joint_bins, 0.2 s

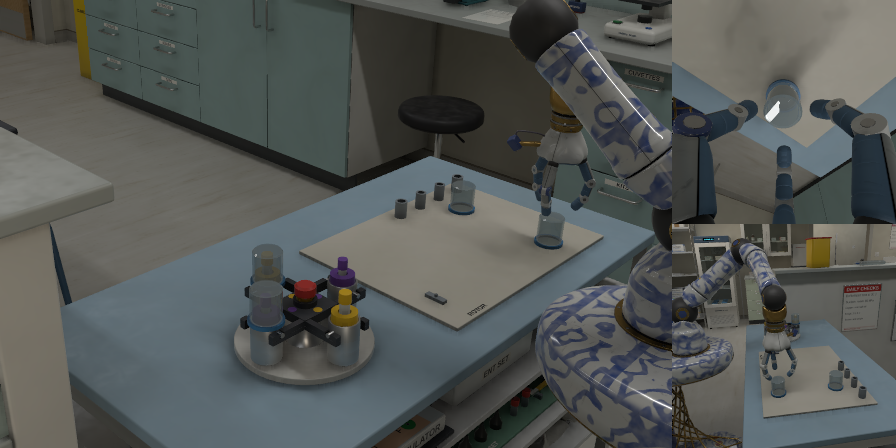R joints -13 48 -68 110 52 61 2, 407 -258 96, 0 0 -100, 16 -99 0, 62, tips 0 -39 146, 34 19 147, -34 20 147. Torso joints 527. Base. Camera -310 1124 764, 61 -66 -44, -72 -69 3

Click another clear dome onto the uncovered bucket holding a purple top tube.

130 130 132 130 131 124 126 112 128 128 128 128 128 128 128 128 128 128 128 128 128
